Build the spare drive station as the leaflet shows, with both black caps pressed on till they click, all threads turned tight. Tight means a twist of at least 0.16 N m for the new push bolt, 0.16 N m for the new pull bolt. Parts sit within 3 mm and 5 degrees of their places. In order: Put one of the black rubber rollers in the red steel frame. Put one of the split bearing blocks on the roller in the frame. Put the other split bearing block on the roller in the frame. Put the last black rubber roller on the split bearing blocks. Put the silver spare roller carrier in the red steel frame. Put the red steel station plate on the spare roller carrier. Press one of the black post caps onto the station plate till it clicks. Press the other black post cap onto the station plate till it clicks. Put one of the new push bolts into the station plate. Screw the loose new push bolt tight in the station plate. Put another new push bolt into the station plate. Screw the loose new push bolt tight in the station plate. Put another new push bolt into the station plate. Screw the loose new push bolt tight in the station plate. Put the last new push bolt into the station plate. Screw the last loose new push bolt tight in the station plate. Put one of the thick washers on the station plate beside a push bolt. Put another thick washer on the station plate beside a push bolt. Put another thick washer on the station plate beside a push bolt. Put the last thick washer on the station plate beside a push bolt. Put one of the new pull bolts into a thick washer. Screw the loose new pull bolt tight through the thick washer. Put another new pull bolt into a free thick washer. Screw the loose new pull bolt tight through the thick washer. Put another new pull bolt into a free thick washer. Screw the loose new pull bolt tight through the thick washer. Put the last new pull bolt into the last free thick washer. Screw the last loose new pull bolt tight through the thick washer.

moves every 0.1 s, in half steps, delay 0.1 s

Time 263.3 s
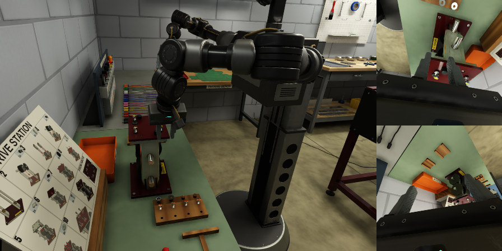C526 R472571573485588455595500469100e515518655 L484596420492594534403500477034e548520377

L516630487
L508632492
L506632496
L504626498
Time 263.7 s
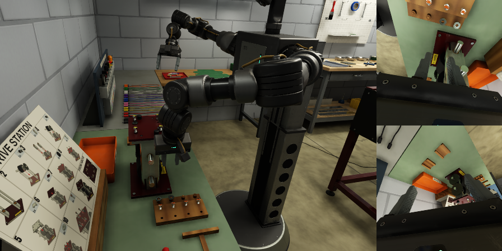C526 R472571573485588455595500469100e515519655 L488617416493594534403500477034e549534375

L502616500e483564515
L500592500e485548516
L500568500
L502538498
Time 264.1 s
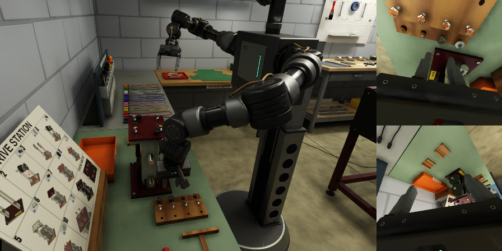C526 R472571573485588455595500469100e515518655 L489643416493594534403501477034e546546377

hold
L500500500
hold
hold
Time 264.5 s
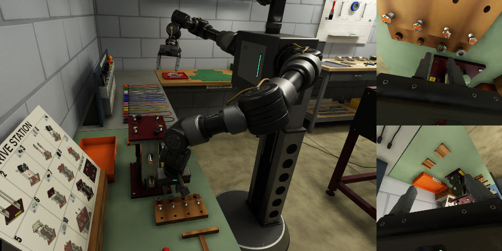C526 R472571573485588455595500469100e515518655 L489648416492594533403500477034e545549378

hold
L500514500
L500526500
L502532500
L500524500
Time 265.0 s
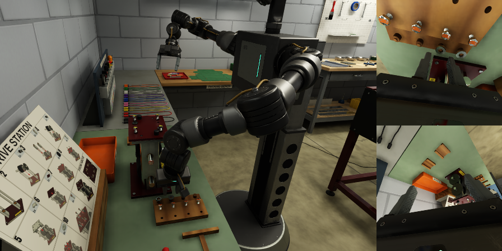C526 R472571573485588455595500469100e515518655 L489649416492594533403500477034e545551379

L500514500
L500506500
hold
hold
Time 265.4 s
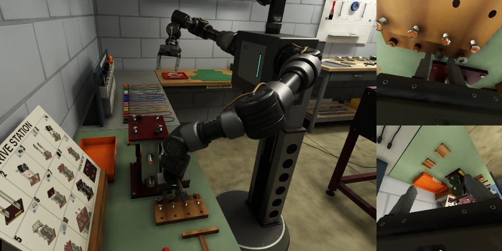C526 R472571573485588455595500469100e515518655 L489653416492594533403500477034e544553380

L500500500500500500476
hold
hold
hold
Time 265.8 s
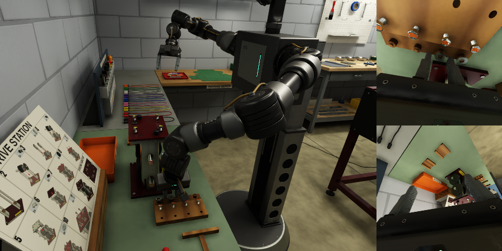C526 R472571573485588455595500469100e515518655 L489653416492594533403500477025e544553380

hold
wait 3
L500478500
L502454502
L504416506
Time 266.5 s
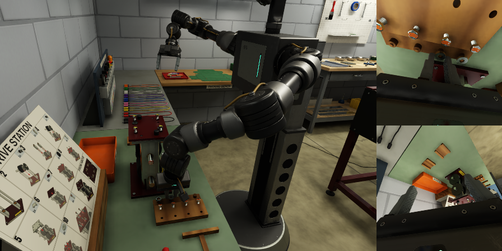C526 R472571573485588455595500469100e515518655 L489653416492594533403500477021e544552379

L510390512
L515370523e521422477
L523364535
L528366545
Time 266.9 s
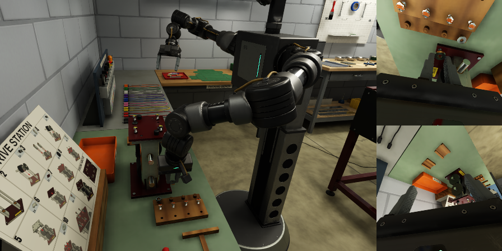C526 R472571573485588455595500469100e515518655 L490637417492594533403500477021e548541375

L530370555
L520376567
L501382578e479434519
L473394589e448434546
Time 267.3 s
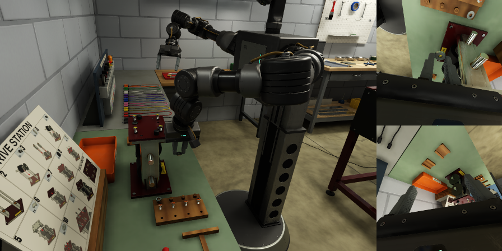C526 R472571573485588455595500469100e515518655 L495609428491594533403499477021e552529373

L447410596e432440560
L423430597e415456579
L409446595e413464589
L415466583e423478585
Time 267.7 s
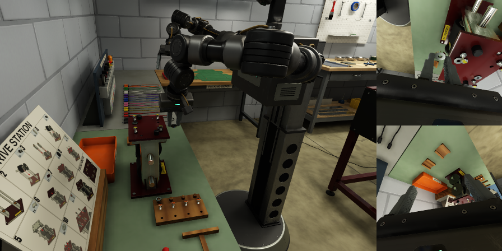C526 R472571573485588455595500469100e515518655 L487591445492594533403500477021e540517384

L432482566e441486572
L459506541
L481526517
L496528502
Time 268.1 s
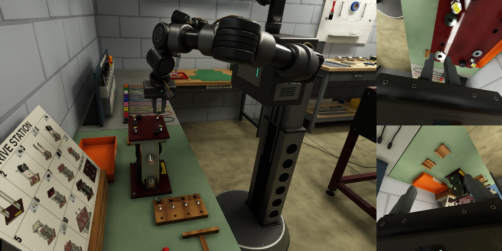C526 R472571573485588455595500469100e515518655 L473587459493594533403501477021e528514398

hold
L500502498
hold
hold
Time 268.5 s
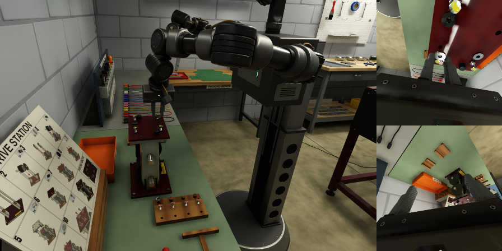C526 R472571573485588455595500469100e515518655 L472590459492594533403500477021e527517398

hold
L500516498
L502530498
L502536498500498500500
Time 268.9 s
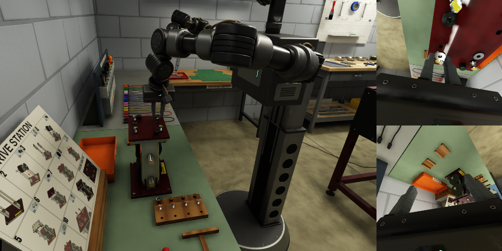C526 R472571573485588455595500469100e515518655 L473591459492594533403500477021e527517398

L500526500
L500514500
L500504500500500502510
L502500500500500500508
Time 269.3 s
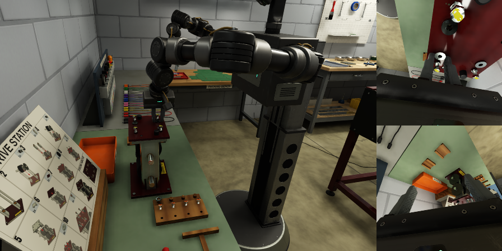C526 R472571573485588455595500469100e515518655 L473596459492594533403500476021e526520398

L502500500500500500500
hold
hold
hold
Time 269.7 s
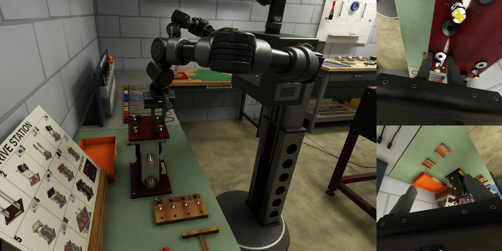C526 R472571573485588455595500469100e515518655 L473596459492594533403500476029e526521398

L500476500
L500454496
L503440478
L510448454500500500505
L515468416e544474457
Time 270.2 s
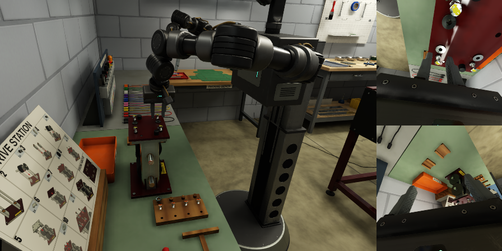C526 R472571573485588455595500469100e515518655 L473590458492594533403500476029e528517397

L520490389
L523510371
L523524369
L520542373
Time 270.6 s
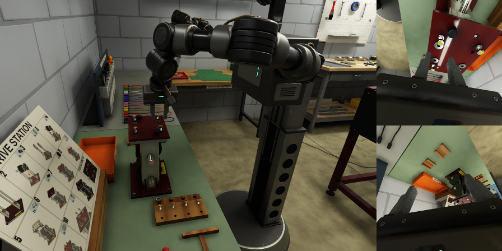C526 R472571573485588455595500469100e515518655 L476586439492594533403500476034e537514387

L518560383
L513586402
L507606426e511548482
L501622458
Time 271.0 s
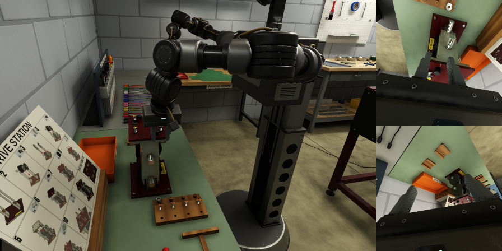C526 R472571573485588455595500469100e515518655 L479597417492594534403500476034e545520379

L497630484
L492634504
L490632510
L490624512
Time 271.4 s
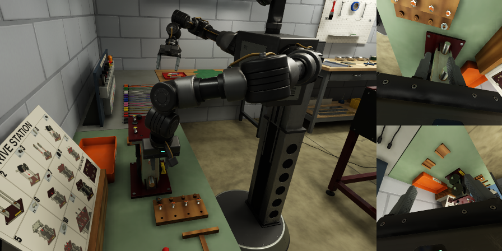C526 R472571573485588455595500469100e515518655 L479621411492594534403500477034e543533379

L492612510
L496588506
L500566502
L500536502
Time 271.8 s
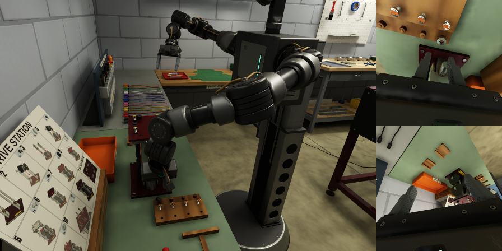C526 R472571573485588455595500469100e515518655 L478641413492594534403500477034e538547384

L500514500
hold
hold
L500498500500502500500
